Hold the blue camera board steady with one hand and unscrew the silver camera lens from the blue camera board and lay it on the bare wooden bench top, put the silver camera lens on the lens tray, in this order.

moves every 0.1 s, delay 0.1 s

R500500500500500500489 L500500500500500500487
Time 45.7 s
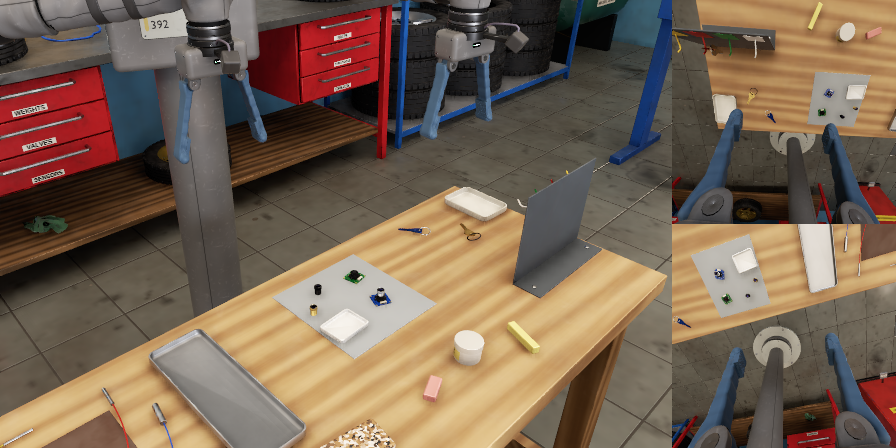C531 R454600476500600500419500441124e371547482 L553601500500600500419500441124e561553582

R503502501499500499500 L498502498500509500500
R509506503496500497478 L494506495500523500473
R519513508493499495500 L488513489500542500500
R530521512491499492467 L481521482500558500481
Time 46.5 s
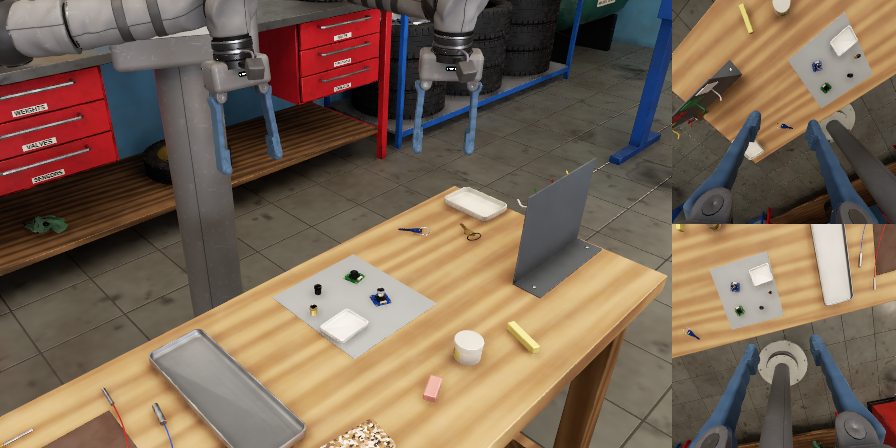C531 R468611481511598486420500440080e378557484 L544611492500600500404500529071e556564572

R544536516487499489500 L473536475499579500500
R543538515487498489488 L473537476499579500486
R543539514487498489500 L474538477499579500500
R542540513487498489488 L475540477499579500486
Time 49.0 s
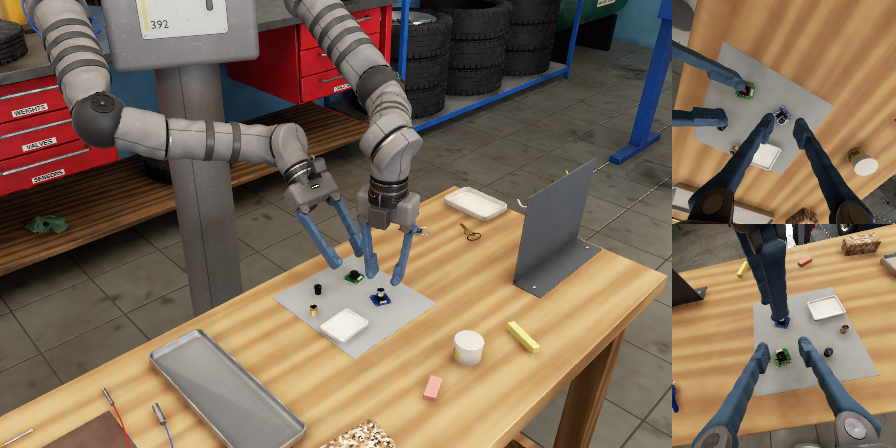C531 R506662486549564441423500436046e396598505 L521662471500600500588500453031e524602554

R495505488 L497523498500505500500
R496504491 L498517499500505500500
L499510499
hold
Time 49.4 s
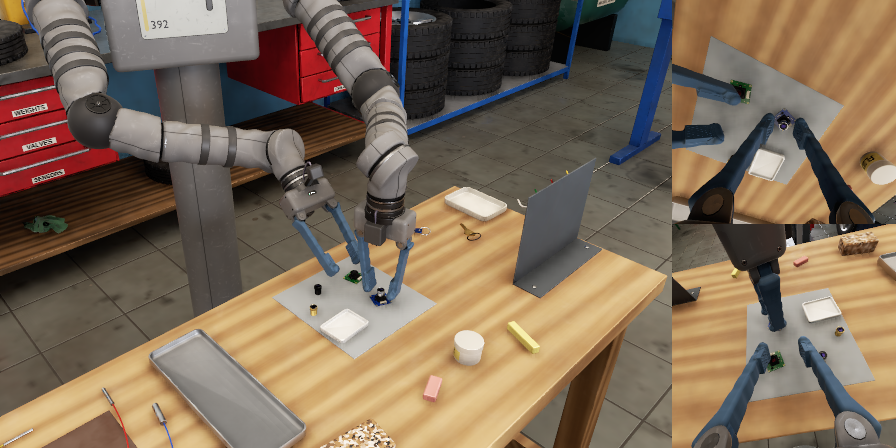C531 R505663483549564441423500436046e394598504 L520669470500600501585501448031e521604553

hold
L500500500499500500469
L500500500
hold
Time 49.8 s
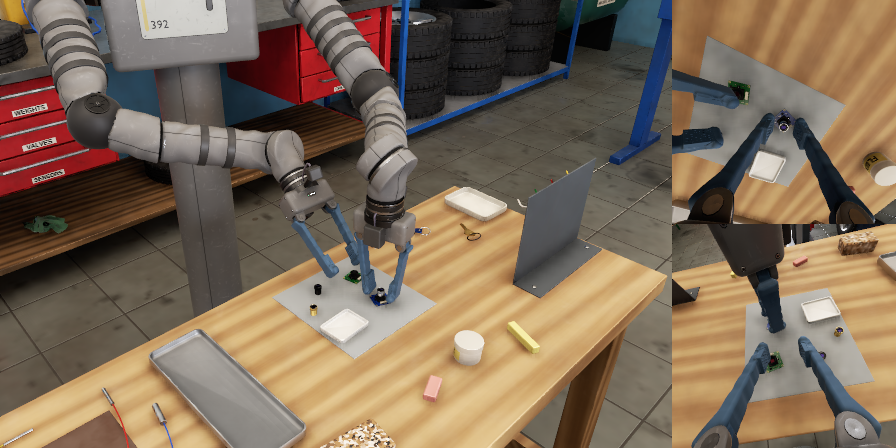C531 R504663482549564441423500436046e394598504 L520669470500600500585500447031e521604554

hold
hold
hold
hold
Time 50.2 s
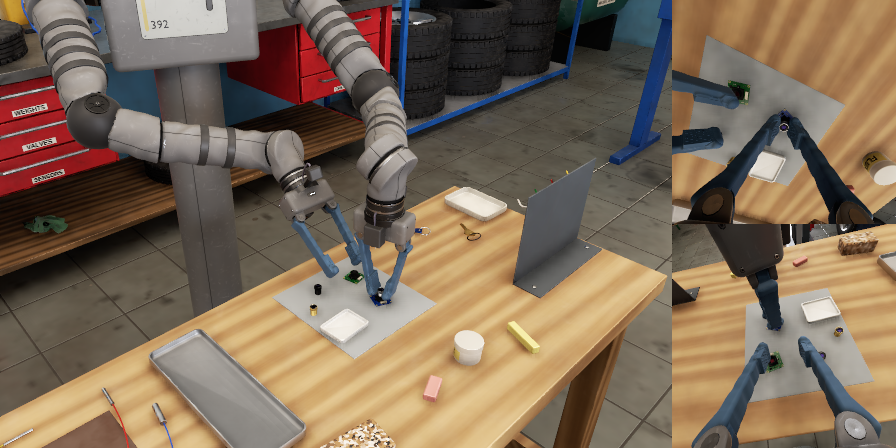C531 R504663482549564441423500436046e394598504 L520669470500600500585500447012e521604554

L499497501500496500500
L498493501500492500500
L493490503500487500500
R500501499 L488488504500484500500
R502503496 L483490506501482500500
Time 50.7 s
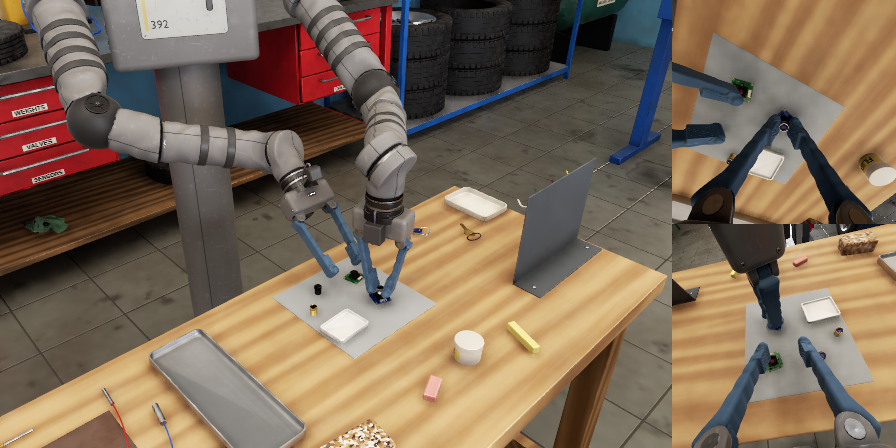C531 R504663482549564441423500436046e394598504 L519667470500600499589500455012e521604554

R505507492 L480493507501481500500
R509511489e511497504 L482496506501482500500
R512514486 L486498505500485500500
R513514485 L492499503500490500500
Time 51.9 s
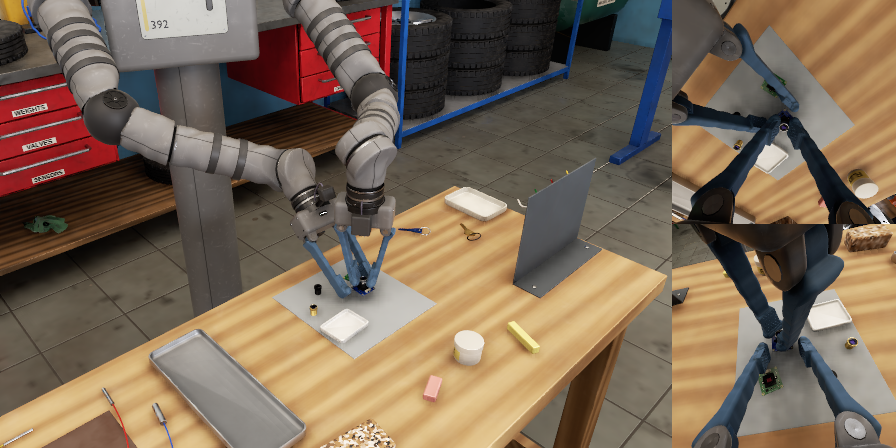C531 R510670475549564441423500436046e400598507 L512665473500600500598500479012e521606556

R500501500500500500460
R500500500500500500463
hold
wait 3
L500500500500477500500e496503500
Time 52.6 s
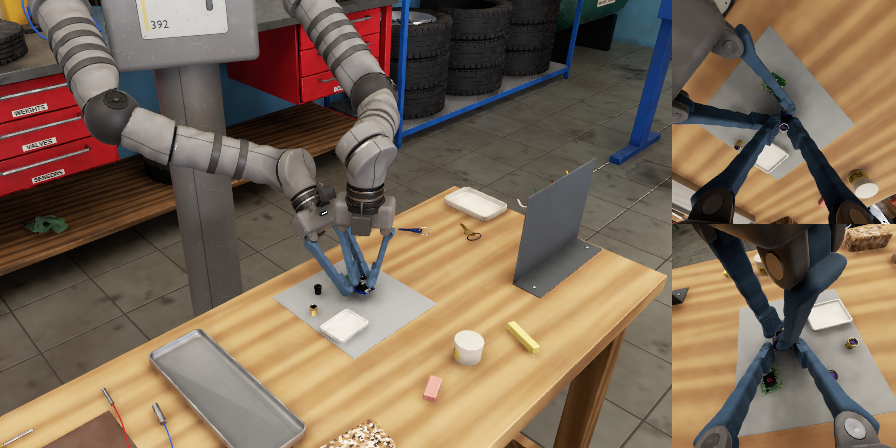C531 R510670475549564441423500436031e400598507 L512665473500600500598500479012e521606556

L500500500500454500500e494504500
L500500500500434500500e493505500
L500500500500425500500e493505500
L500500500500423500500
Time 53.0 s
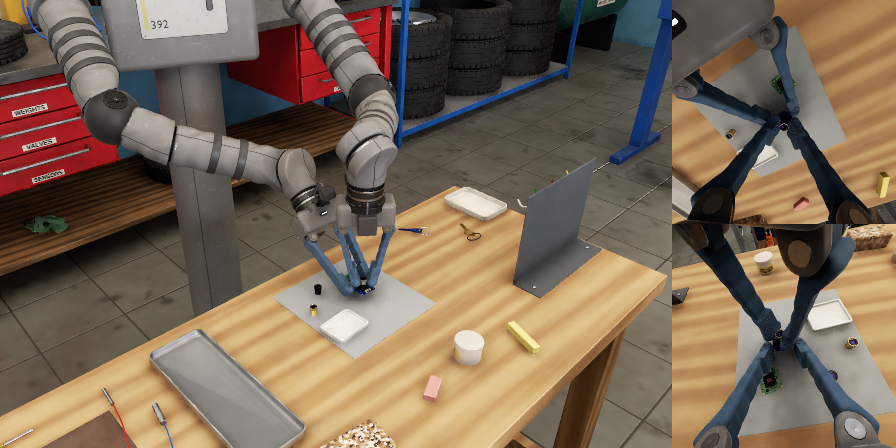C531 R510670475549564441423500436031e400598507 L512665473500600500599500514012e519607556

L500500500500422500500
L500500500500421500500
L500500500500421500500
L500500500500421500500
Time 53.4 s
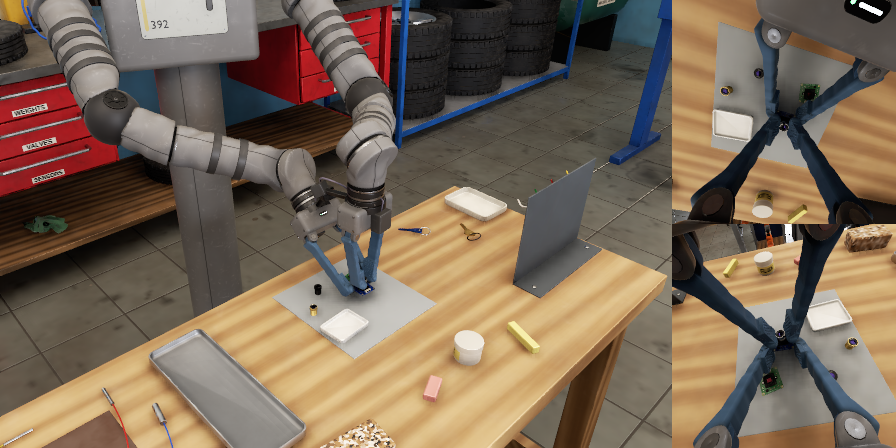C531 R510670475549564441423500436031e400598507 L512665473500600500558500581012e518609556

L500500500500421500500e490507499
L500500500500421500500
L500500500500421500500
L501500500500421500500
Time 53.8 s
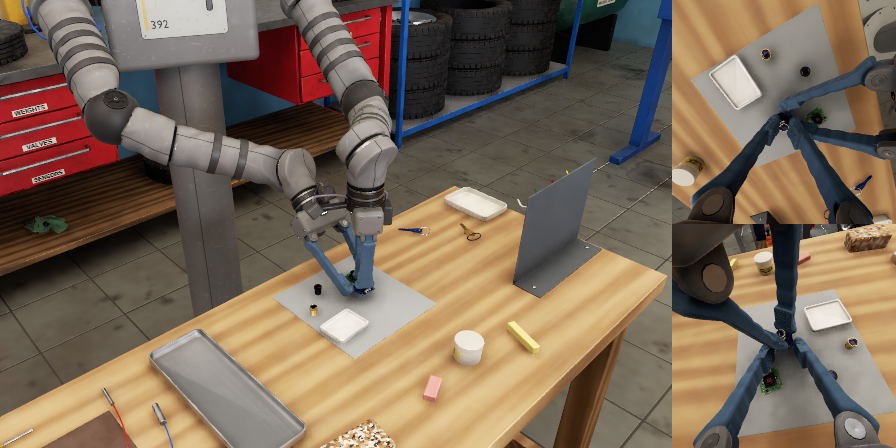C531 R510670475549564441423500436031e400598507 L512665473500600500469500595012e514611556

L500500500500421500500
L500500500500421500500
L500500500500421500500
L500500500500421500500e483508498
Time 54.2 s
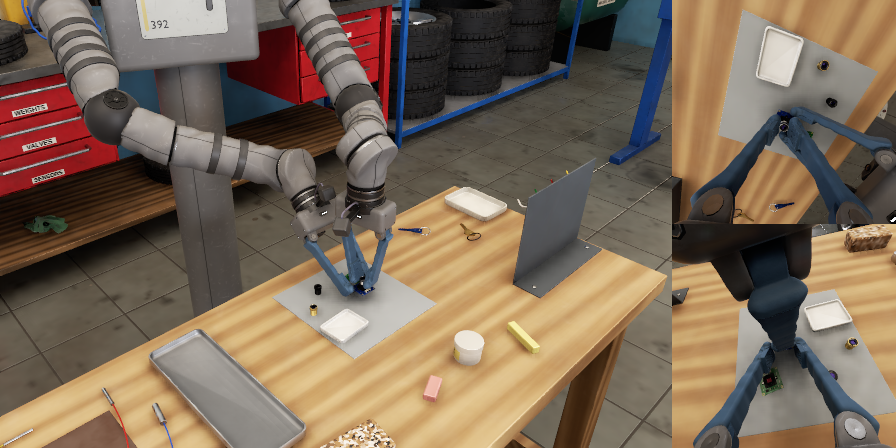C531 R510670475549564441423500436031e400598507 L512665473500600500414500551012e512612556

L500500500500421500500e481508497
L501500500500421500500
L501500500500421499500
L501500500500421499500
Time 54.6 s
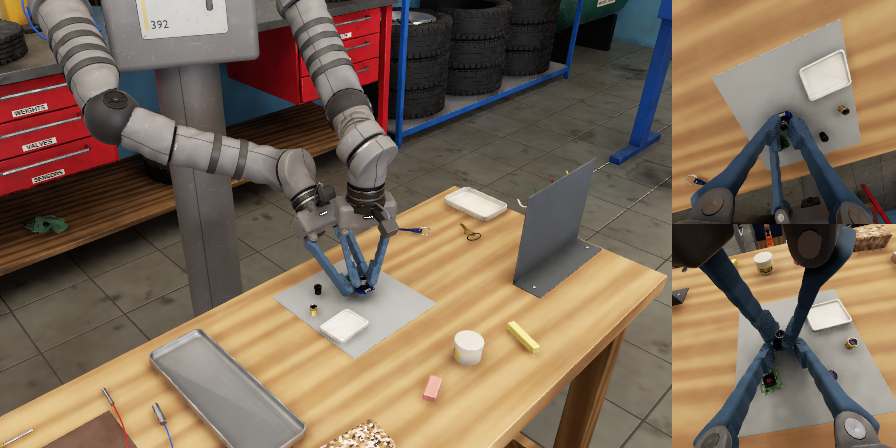C531 R510670475549564441423500436031e400598507 L512665473499600500408499461012e505615555

L500500500500421499500
L500500500500421500500
L500500500500421500500
L500500500500421500500
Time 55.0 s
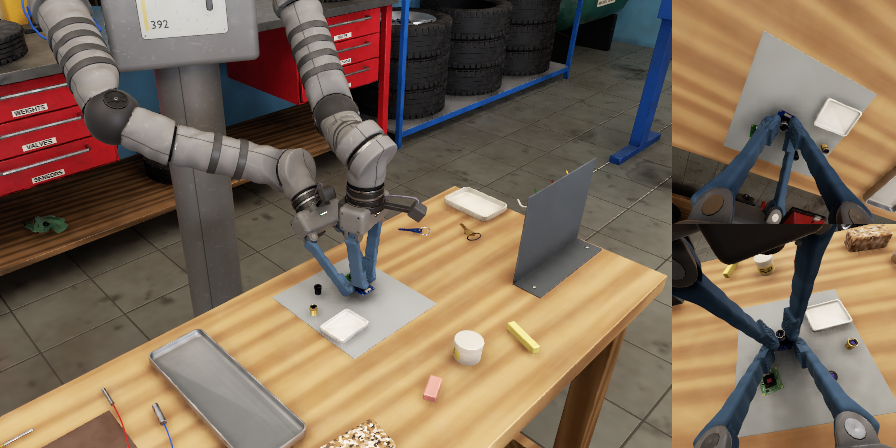C531 R510670475549564441423500436031e401598507 L512665473500600500466500406012e497617553

L500500501500425500510e473502493
L500500501500444500507
hold
L500501500500485500500
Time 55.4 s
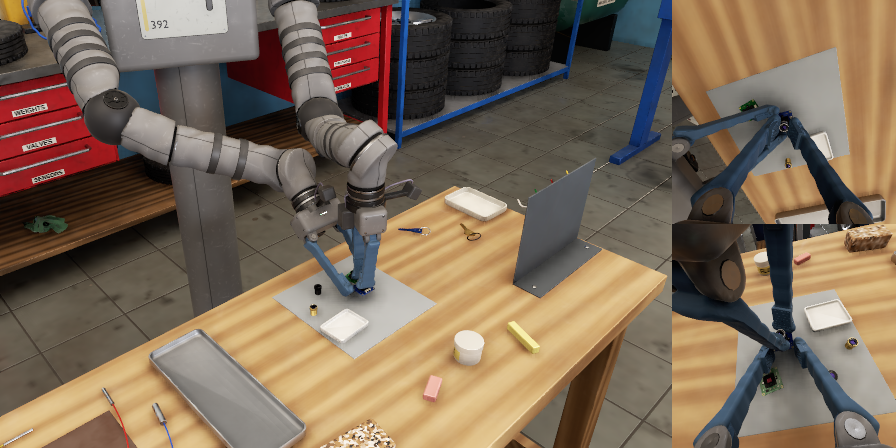C531 R510670475549564441423500436031e400598507 L512665473500600500538500407012e490618551

hold
L499501500
hold
hold
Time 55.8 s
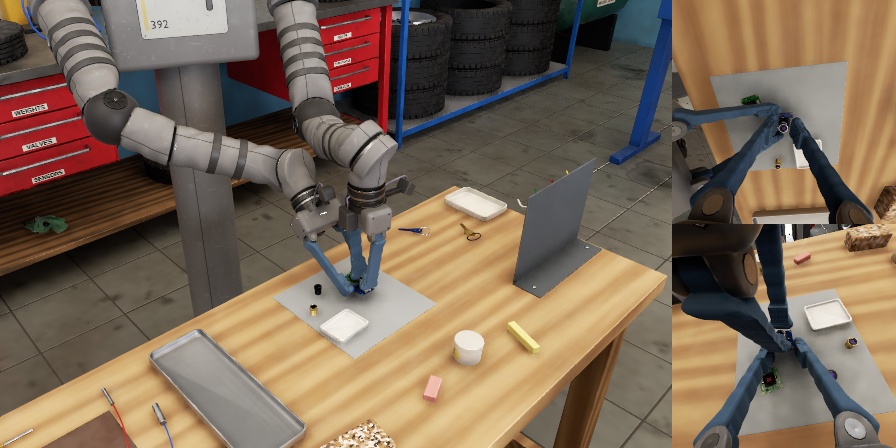C531 R510670475549564441423500436031e400598507 L512665473500600500545500411019e490618551

L499500500500523500500
L500500500500545500500
L501500500500564500500e525498507
L501500500500572500500e529497507
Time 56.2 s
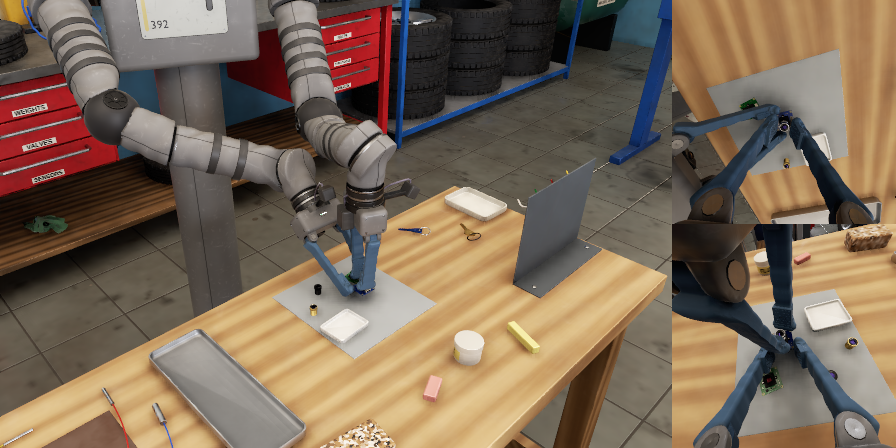C531 R510670475549564441423500436031e400598507 L512665473500600500513500401020e493618552

L500500500500575500500e530496507
L500500500500575500500
L500500500500576501500
L500500500500576501500
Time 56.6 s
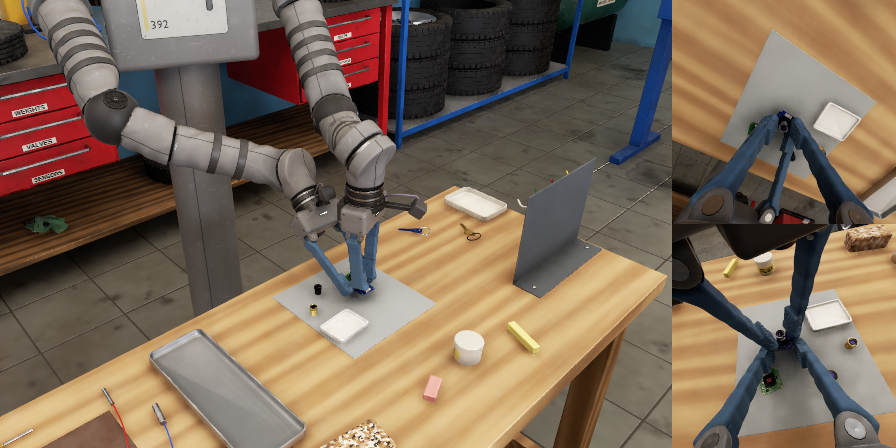C531 R510670475549564441423500436031e400598507 L512665473501600500439500421020e502616554

L500501501500576501500
L500500501500576500500
L500500500500576500500
L500500500500576500500
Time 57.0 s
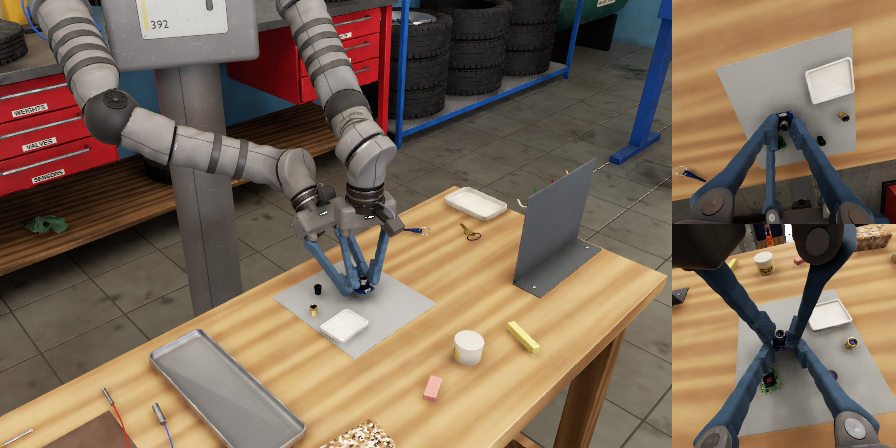C531 R510670475549564441423500436031e400598507 L512665473500600500402500479020e507615555

L500500500501576500500
L500500500501576500500
L500500500500577500500
L500500500500577501500
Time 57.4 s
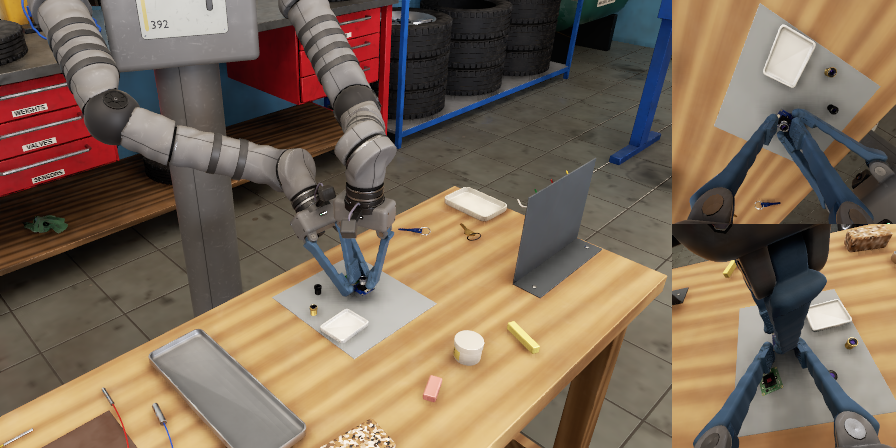C531 R510670475549564441423500436031e400598507 L512665473501600500417500556020e512612555

L500500500500577501500
L501500500500576500500
L500500500500576500500
R500500500 L501500500500576500500
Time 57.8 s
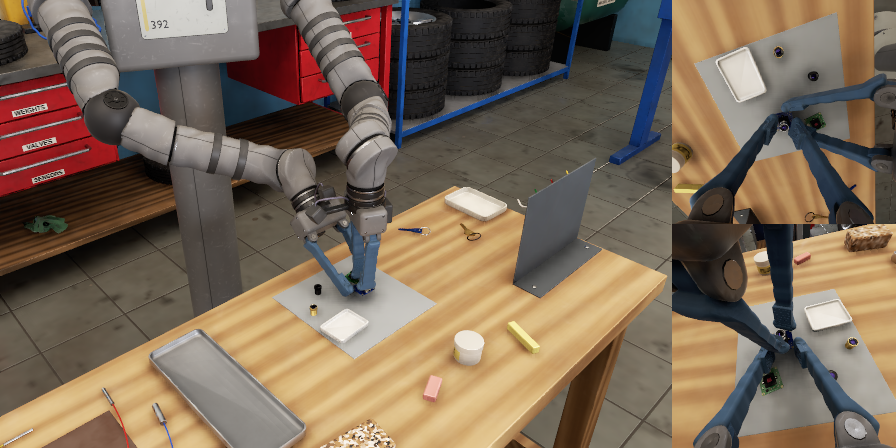C531 R510670475549564441423500436031e400598507 L512665473500600500492500600020e516610556

L500500500500577500500e506496500
L500500500500577500500e505497501
L500500500500577500500e505497501
L500500500500576500500e506496501
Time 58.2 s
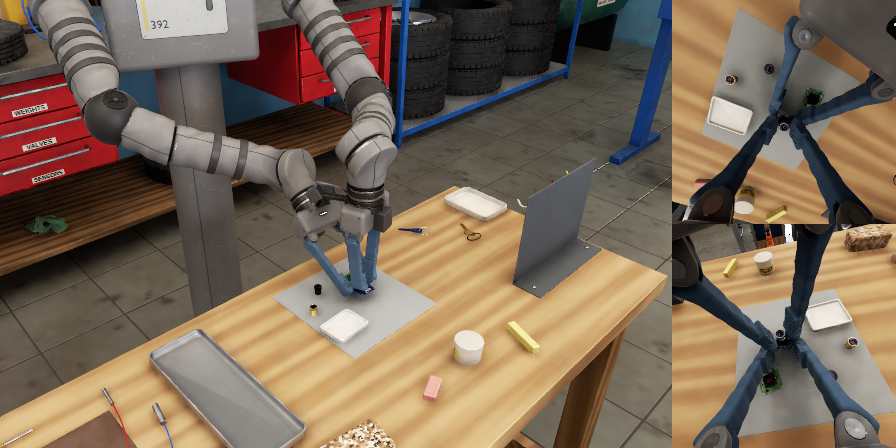C531 R510670475549564441423500436031e400598507 L512665473500600500567500575020e518608556

L500500500500576500500e506496501
L500499500500576500500e506496500
L500500500500576500500e505496500
L500500500500573500500e505496500
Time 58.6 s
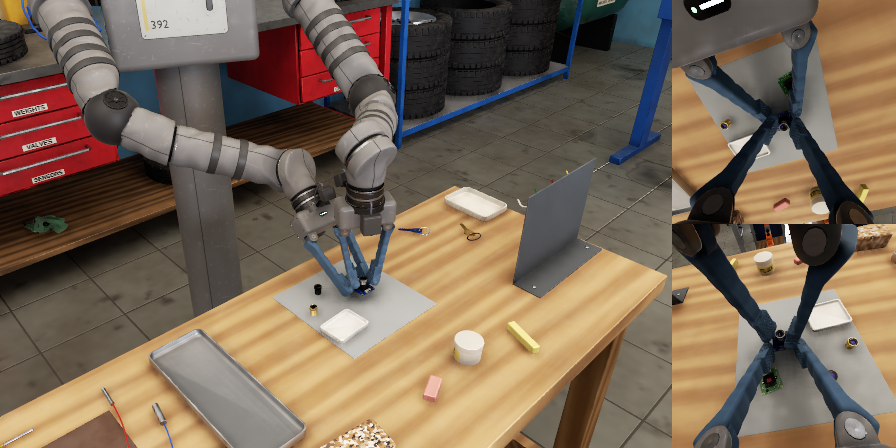C531 R510670475549564441423500436031e400598507 L512665473501600500600499504020e520607556

L500500500500554501500e503498500
L500500500500533501500
hold
L500500500500505500480
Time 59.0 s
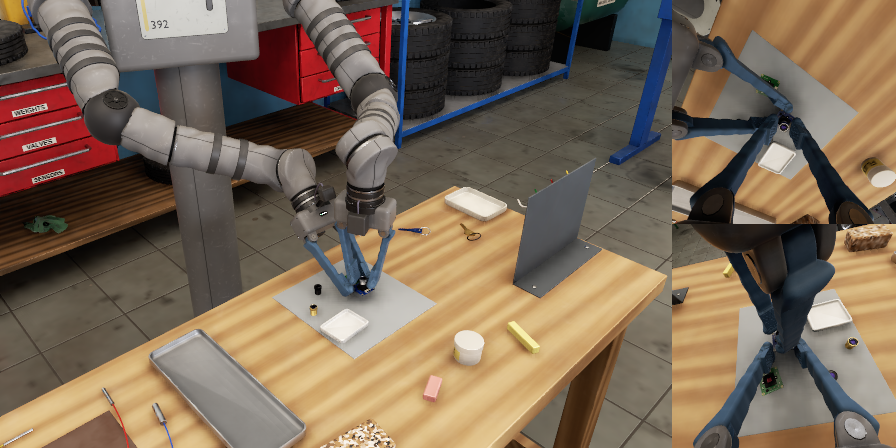C531 R510670475549564441423500436031e400598507 L512665473500600500592500460020e520606556

hold
hold
hold
hold
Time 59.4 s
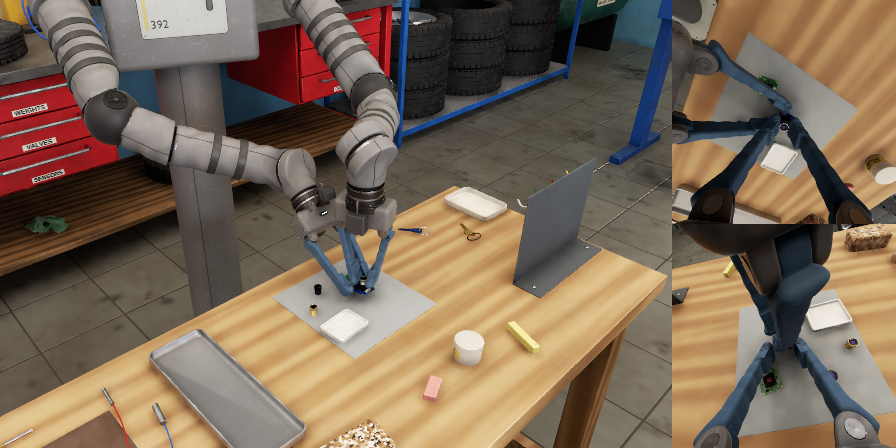C531 R510670475549564441423500436031e400598507 L512665473500600500591500458012e520606556

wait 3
L500500500500478500500
L500500500500456500500
L500500500500437500500
L500500500500428500500
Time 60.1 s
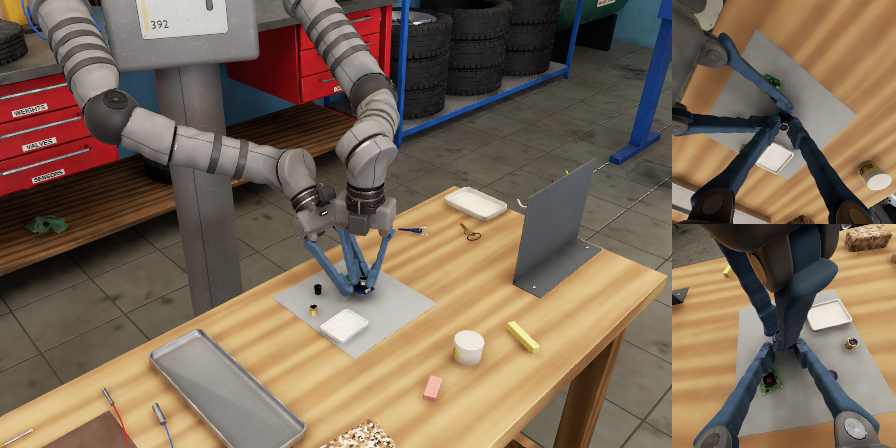C531 R510670475549564441423500436031e400598507 L512665473500600500598500481012e520607556

L500500500500425500500
L500500500500424500500
L500500500500424500500e493506500
L500500500500424500500
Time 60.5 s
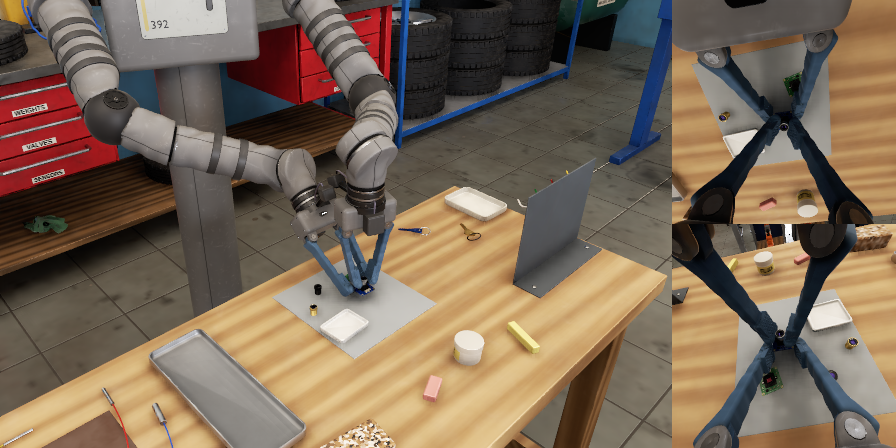C531 R510670475549564441423500436031e400598507 L512665473500600500588500547012e519607556

L500500500500424500500
L500500500500424500500
L500500500500424500500
L500500500500423500500
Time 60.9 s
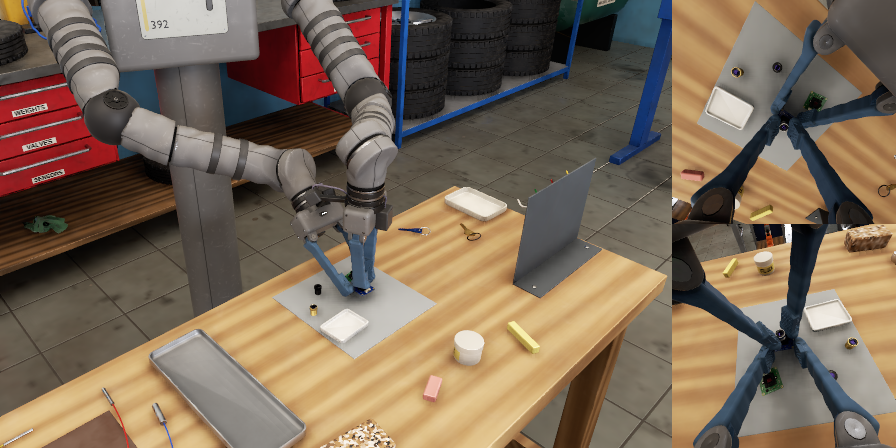C531 R510670475549564441423500436031e401598507 L512665473500600500519500598012e517609556

L500500500500423500500e490507500
L500500500500423500500e489508500
L500500500500424500500e488508500
L500500500500424500500
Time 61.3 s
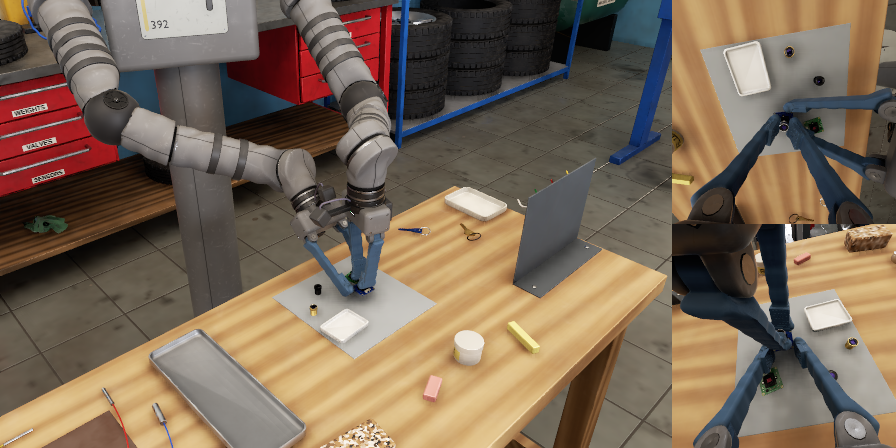C531 R510670475549564441423500436031e400598507 L512665473500600500442500581012e514611556

L500500500500424500500
L500500500500424500500
L500500500500424500500
L500500500500424500500
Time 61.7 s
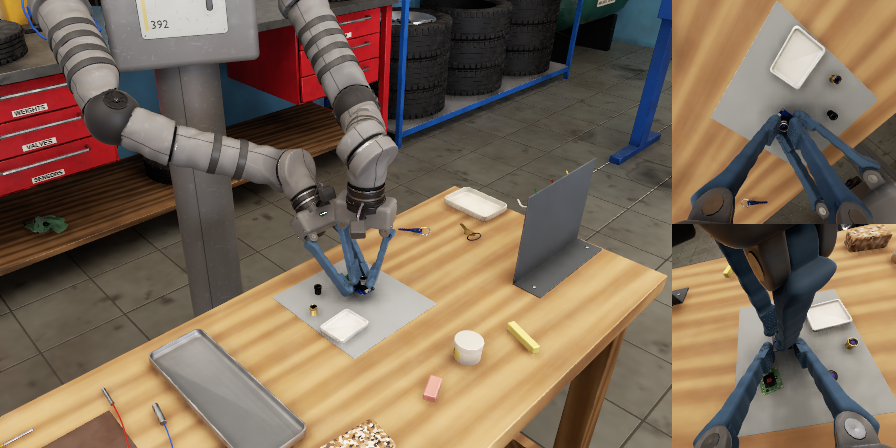C531 R510670475549564441423500436031e400598507 L512665473500600500401500515012e510613555

L501500500500423499500
L500500500500423499500
L500500500500423500500
L500500500500424500500
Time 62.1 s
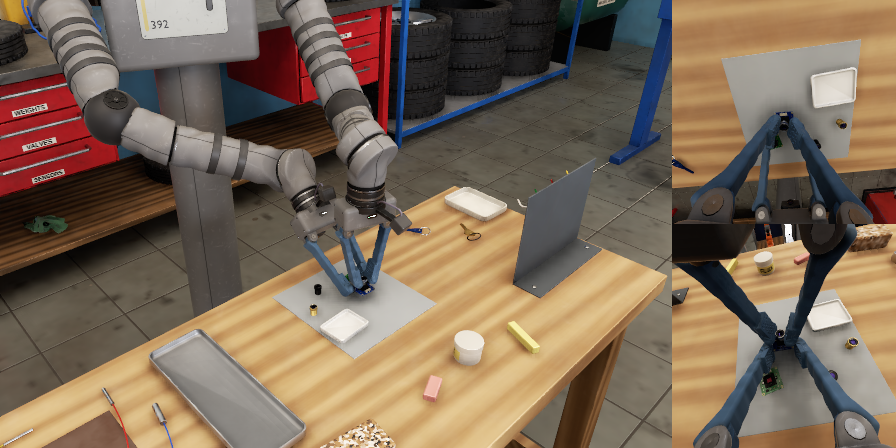C531 R510670475549564441423500436031e400598507 L512665473500600500420500439012e505615555

L500500500500424500500
L500500500500424500500
L500500500500424500500
L500500501500427500510
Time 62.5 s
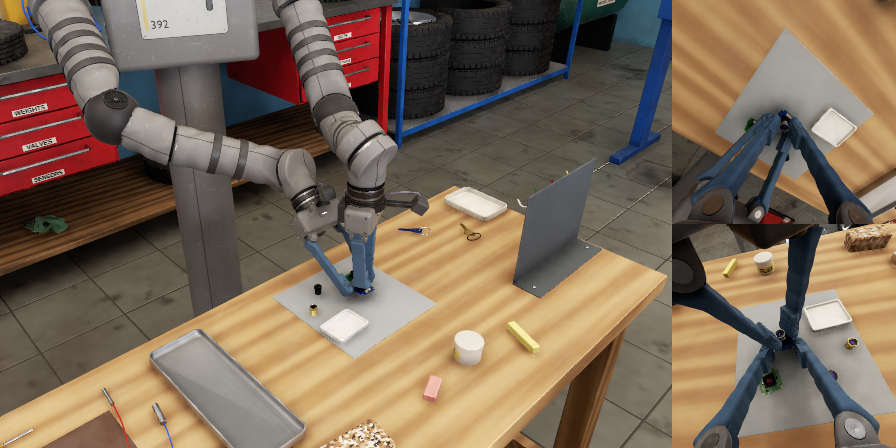C531 R510670475549564441423500436031e401598507 L512665473500600500478500402012e499617554

L500500501500446500507
L500500501500468500500
hold
L500500500500495500500
